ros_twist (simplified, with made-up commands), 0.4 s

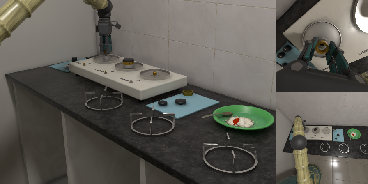R 920 -96 133, -1 1 -100, -85 -53 0, 37. Base. Camera -444 -1576 597, 69 64 -34, 67 -74 -2

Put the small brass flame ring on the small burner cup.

twist: {linear: {x: 0.001, y: -0.003, z: 0.001}, angular: {x: 0.00, y: 0.00, z: 0.00}}
gripper: {position: 0.030}
cmd_vel: {linear: {x: 0.000, y: 0.000}, angular: {z: 0.000}}
